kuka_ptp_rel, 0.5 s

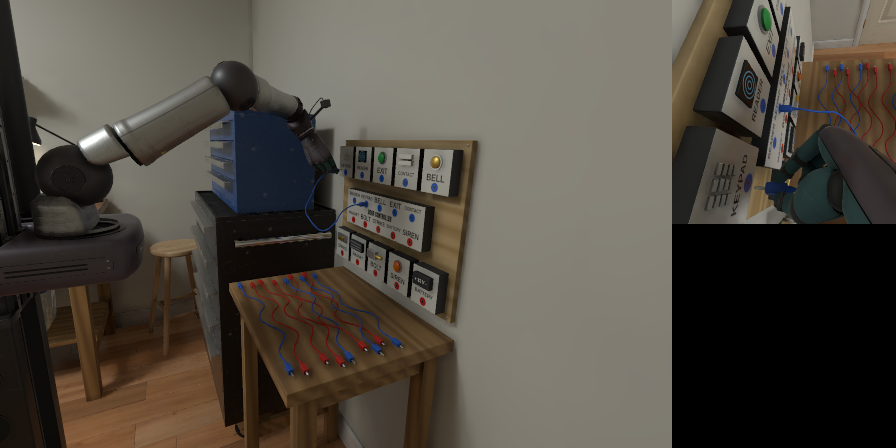R joints 3 57 67 60 95 -83 -9, 723 218 383, 68 31 -66, -8 -87 -49, 0, tips 8 36 125, 16 57 127, 7 44 66, -10 42 59, -21 41 54. Torso joints 729. Base. Camera 200 -785 456, 46 86 -23, 89 -46 4

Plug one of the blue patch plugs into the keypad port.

PTP_REL {A1 -3.51, A2 1.73, A3 -0.55, A4 -7.68, A5 2.02, A6 -5.06, A7 -2.89}
SET_middle({middle_x 0.0, middle_y -0.2, middle_z 1.1})
SET_little({little_x 0.3, little_y -0.1, little_z 1.2})
